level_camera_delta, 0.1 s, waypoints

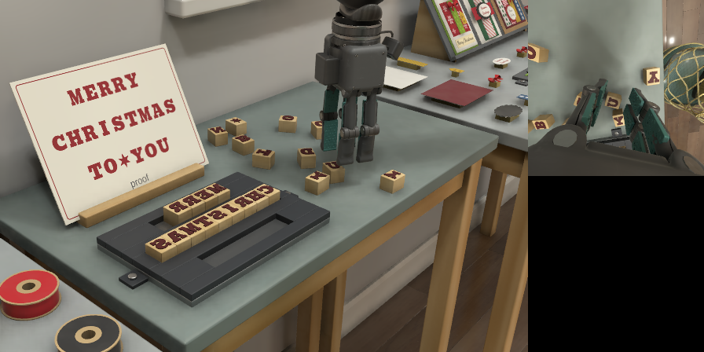R 124 382 863, 0 100 0, 35 -1 -94, 39. Camera 1195, 1 45 89, 100 -2 0

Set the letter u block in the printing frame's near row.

R499518500500500500500
